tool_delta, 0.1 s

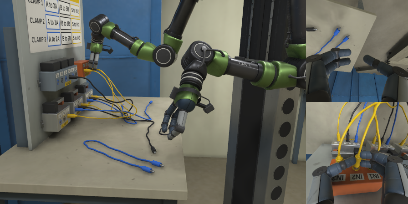R -301 185 1355, -18 98 -13, 17 -10 -98, 6, tips 0 -10 128, 12 13 131, -12 12 131. L 44 273 693, -39 92 -4, 9 0 -100, 26, tips 0 22 129, 12 -21 131, -12 -21 130. Base. Camera 405, 0 25 97, 100 -1 0

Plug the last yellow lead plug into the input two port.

R495500501500500500494t500509495i500491495m500491495 L499500501500500500500t500500500i500500500m500500500 B500500500
